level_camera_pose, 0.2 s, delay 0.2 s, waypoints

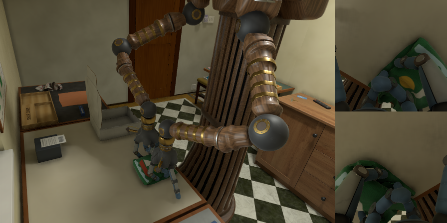R -40 790 960, 2 100 -3, 86 0 51, 26, tips 0 -24 177, 146 0 157, 0 22 176, 26 0 113. L 45 790 816, -2 100 3, -86 0 -51, 28, tips 0 24 176, 146 0 157, 0 -24 178, 26 0 113. Base. Camera 1568, 4 47 88, 100 -9 0
R490698490502600497586500551026t500500500i500500500m500500500r500500500 L511697454498600503414500449028t500500500i500500500m500500500r500500500 B500500500

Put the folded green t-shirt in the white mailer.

R495698493502600497586500551032i499500501m500505503r500500499 L516698457499600503414500449031t500501502m500498502r500500499
